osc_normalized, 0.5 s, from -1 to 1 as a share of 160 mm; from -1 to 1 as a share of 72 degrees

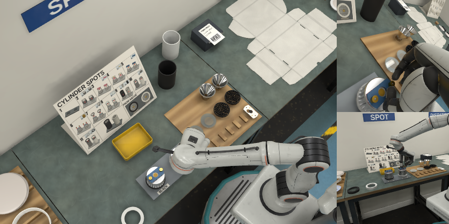R 479 163 86, 0 1 -100, 32 -95 0, 7, tips 24 46 154, 25 88 157, 9 61 104, -14 58 90, -30 56 81. Base. Camera 214 678 1566, 26 -36 -89, -76 -65 4

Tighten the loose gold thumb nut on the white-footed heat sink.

[0.008, -0.003, 0.024, -0.006, 0.010, 0.177, 0.90, 0.000, 0.000, 0.000, 0.000, 0.000, 0.000, 0.000, 0.000, 0.000, 0.001, -0.001, 0.017, -0.002, -0.001, 0.019, 0.000, 0.000, 0.000]
